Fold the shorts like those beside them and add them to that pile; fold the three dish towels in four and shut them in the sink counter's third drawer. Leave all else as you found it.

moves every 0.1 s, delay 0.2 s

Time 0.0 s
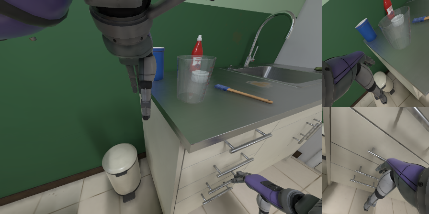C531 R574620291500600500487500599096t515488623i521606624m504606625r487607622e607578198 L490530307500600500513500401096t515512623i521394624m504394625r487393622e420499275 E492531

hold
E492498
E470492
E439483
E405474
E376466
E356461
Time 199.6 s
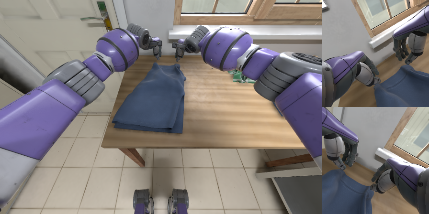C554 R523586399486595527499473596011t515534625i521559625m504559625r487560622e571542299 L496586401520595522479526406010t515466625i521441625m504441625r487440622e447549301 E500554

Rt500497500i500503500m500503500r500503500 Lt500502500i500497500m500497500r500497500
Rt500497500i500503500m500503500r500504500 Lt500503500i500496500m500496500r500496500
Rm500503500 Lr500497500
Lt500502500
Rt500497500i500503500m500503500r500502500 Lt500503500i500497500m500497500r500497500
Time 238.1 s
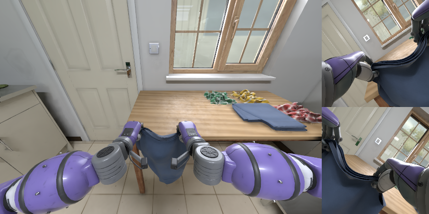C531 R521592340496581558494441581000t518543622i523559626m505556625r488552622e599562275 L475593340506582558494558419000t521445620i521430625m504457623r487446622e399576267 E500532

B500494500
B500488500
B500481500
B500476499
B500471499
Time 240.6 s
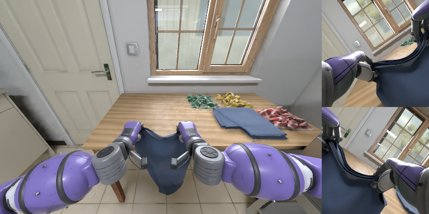C531 R521592340496581559494441581000t518543622i523559626m505556625r488552622e599562275 L475593340506581558494558419000t521445620i521430625m504457623r487446622e399576267 E500532

B569500501
B568500500
B566500500
B562500501
B556500501
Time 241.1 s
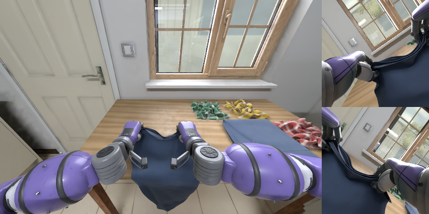C531 R521592340496581558494442581000t518543622i523559626m505557625r488552622e599562274 L475593340506582557494558419000t521445620i521430625m504457623r487446622e399576266 E500532

B549500500
B540500500
B528500500
B518500500
hold
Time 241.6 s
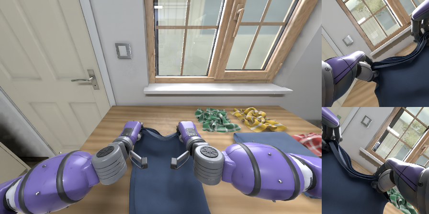C531 R521592340496581558494442581000t518543622i523559626m505556625r488552622e599562274 L475593340506582557494558419000t521445620i521430625m504457623r487446622e399576266 E500532

hold
hold
hold
hold
hold
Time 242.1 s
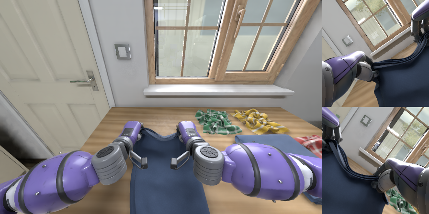C531 R521592340496581559494441581000t518543622i523559626m505556625r488552622e599562275 L475593340506581558494558419000t521445620i521430625m504457623r487446622e399576267 E500532

hold
hold
hold
hold
hold
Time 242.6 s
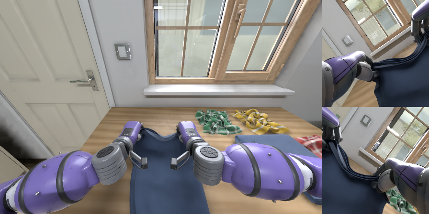C531 R521592340496581558494441581000t518543622i523559626m505556625r488552622e599562275 L475593340506582558494558419000t521445620i521430625m504457623r487446622e399576267 E500532

E500501
E500516
E500543
E500570
E500584
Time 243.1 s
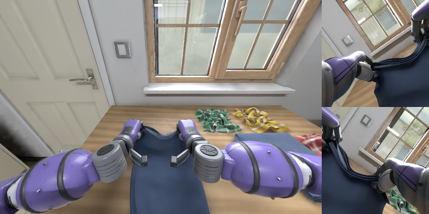C537 R521590340496581558494441581000t518543622i523559626m505556625r488552622e599560275 L475591340506582558494558419000t521445620i521430625m504457623r487446622e399574267 E500537

E500574
E500548
hold
hold
hold
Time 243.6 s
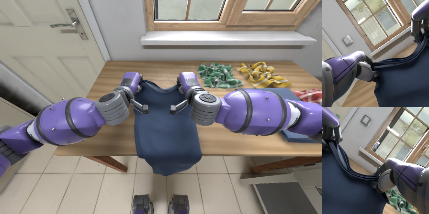C554 R521585343496581558494441581000t518543622i523559626m505556625r488552622e599554278 L475585343506582558494558419000t521445620i521430625m504457623r487446622e399568269 E500554

hold
hold
hold
hold
hold
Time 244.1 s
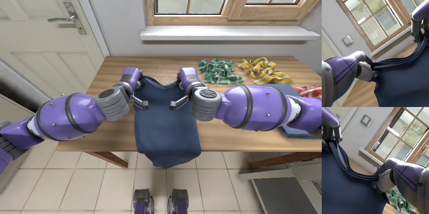C554 R521584343496581558494441581000t518543622i523559626m505556625r488552622e599554279 L475585343506582558494558419000t521445620i521430625m504457623r487446622e399568270 E500554

hold
hold
hold
hold
hold
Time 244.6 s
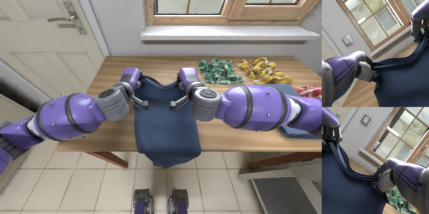C554 R521584343496581558494441581000t518543622i523559626m505556625r488552622e599554279 L475585343506582558494558419000t521445620i521430625m504457623r487446622e399568270 E500554

hold
hold
hold
hold
hold
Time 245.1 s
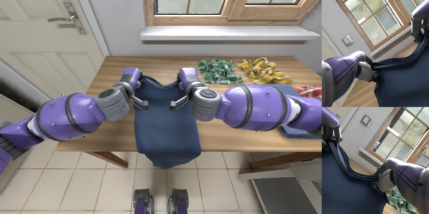C554 R521584343496581558494441581000t518543622i523559626m505556625r488552622e599554279 L475585343506582558494558419000t521445620i521430625m504457623r487446622e399568270 E500554

hold
hold
R501502514498500500500 L499502514498500500500
R501504527496500500500 L499504527495500500500
R501505534494500500500 L498505534494500500500
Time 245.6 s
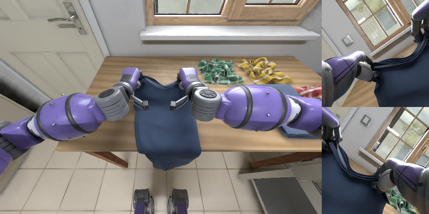C554 R521585347496582557494443582000t518543622i523559626m505556625r488552622e598554279 L474586347506583556494556418000t521445620i521430625m504457623r487446622e400568271 E500554

R502506534494500499500e491492511 L498505534495500500500
R502505533495500499500e490491512 L498504533495500500500
R502505532495500500500e490493511 L499505532495500500500
R501504531495500500500 L499504531494500500500
R501503529495500500500 L499504528494500501500e511490515
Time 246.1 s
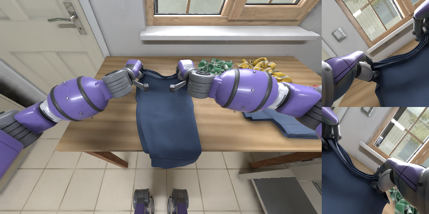C554 R522589364497588548493452588000t518543622i523559626m505556625r488552622e593550285 L474589364505588547494547412000t521445620i521430625m504457623r487446622e405565278 E500554

R500503528495500500500 L500503527495500501500e512489516
R501504527494500500500 L500504527495500500500
R501504526494500499500r500499500 L500504527494500500500
R500504527494500499500 L500503527494500500500
R500504527495500500500 L500504527495500501500
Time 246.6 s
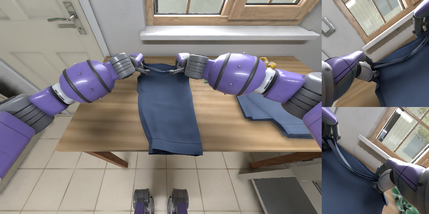C554 R522590377498592539493461592000t518543622i523559626m505556625r488552622e586548291 L474591377505592538493538408000t521445620i521430625m504457623r487446622e413560286 E500554

R501504526495500500500e481492512 L499504526495500500500
R501503524495500500500 L500503524495500500500
R500502522496500500500 L500503521495500500500
R500503520496500499500 L500503520496500501500
R500503520496500499500 L499503519496500501500
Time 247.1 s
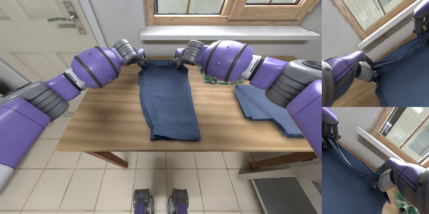C554 R522593390498595530492470595000t518543622i523559626m505556625r488551622e576544297 L474593390504596528493528404000t521445620i521430625m504457623r487446622e423556293 E500554

R500504520495501500500 L500503520496500500500
R500504520495501500500 L500504521496500500500
R500503520496500499500 L500504521496500500500
R500502518497500499500 L500503518496500501500
R500501511498500500500 L500502510
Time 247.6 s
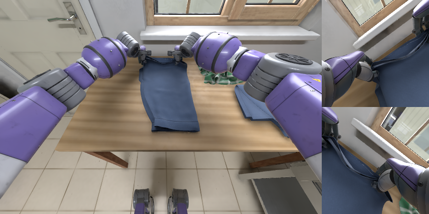C554 R522595400499598521492479598000t518543622i523559626m505556625r488551622e562543301 L474595400504598520492520402000t521445620i521430625m504457623r487446622e437551299 E500554

L500500504499499500500
L499500501500499500500
hold
L500500500
hold
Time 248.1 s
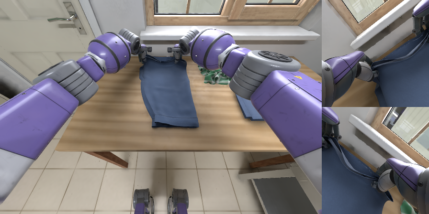C554 R522595403499598519492481598000t518543622i523559626m505556625r488551622e556543302 L474595403503598518493518402000t521445620i521430625m504457623r487446622e443548301 E500554

R501501500
hold
hold
R500500500
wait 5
R500500499 L500500499
R500500497 L500500497 B502500500
R500500495 L500500495 B505500500
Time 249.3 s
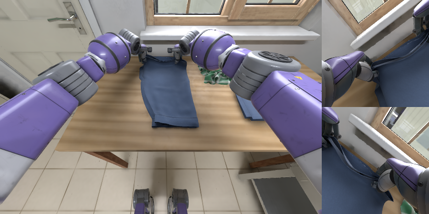C554 R522595403499598519492481598000t518543622i523559626m505556625r488551622e557543302 L474595403503598518493518402000t521445620i521430625m504457623r487446622e442549301 E500554

R500501494 L500500493 B507500500
R501501491 L500501491 B510500500
R501500488 L501501489 B511500500
R501500487e517496497 L501500488e483502496 B513500500
R501501486 L500500486 B515500501
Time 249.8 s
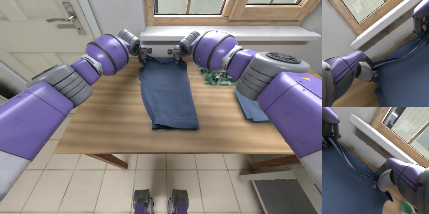C554 R522595398499598519493481598000t518543622i523559626m505556625r488551622e563543301 L474595399503598518493518402000t521445620i521430625m504457623r487446622e436551299 E500554

R500500485 L500500485 B516500501
R500501485 L501501485 B515500500
R501500485 L501500485 B515500500
R501499485 L500499485 B515500500
R501500486 L500500486 B514500500
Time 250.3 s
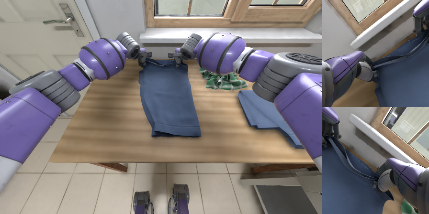C554 R523596391499598519493481598000t518543622i523559626m505556625r488551622e572543299 L474595391503598518493518402000t521445620i521430625m504457623r487446622e427553297 E500554

R501500487 L500500488 B513500500
R501500489 L501500489 B511500501
R500499490 L501499490 B510500501
R500500493 L501500493 B507500500
R500500496 L500500496 B505500500
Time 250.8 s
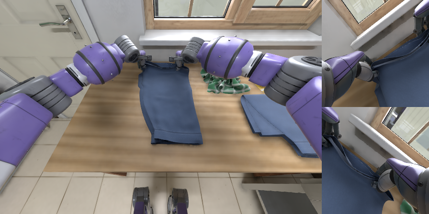C554 R523595384499598519493481598000t518543622i523559626m505556625r488551622e578543296 L474595384503598518493518402000t521445620i521430625m504457623r487446622e422555294 E500554

R500500498
L500500499500501500500
hold
hold
R500500500
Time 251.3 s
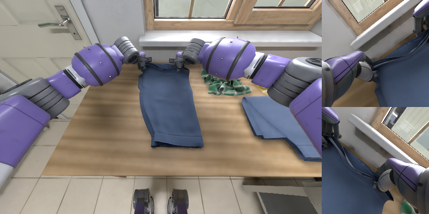C554 R523595383499598519493481598000t518543622i523559626m505556625r488551622e578543296 L474595383503598518492518402000t521445620i521430625m504457623r487446622e421555293 E500554

hold
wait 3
R500503503495500500500 L500503503495500500500
R500505507490500499500 L500506507490500501500
R500506509488500499500 L500506509488499501500
R500506508489500499500 L500506508489499501500
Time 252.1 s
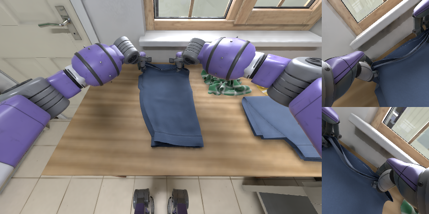C554 R523596383499599514493485599000t518543622i523559626m505556625r488551622e575543297 L474596384503599513492513401000t521445620i521430625m504457623r487446622e425554295 E500554

R500505506493500500500 L500505506493500500500
R499503505 L500503505498500500500
R500503504t501523489 L500503504
R500504504 L500504504t497485492
R500503505501500500500t500516493i497486494m500494497r500502500 L500503504501500500500t496493496i500515497m500499500r500499500
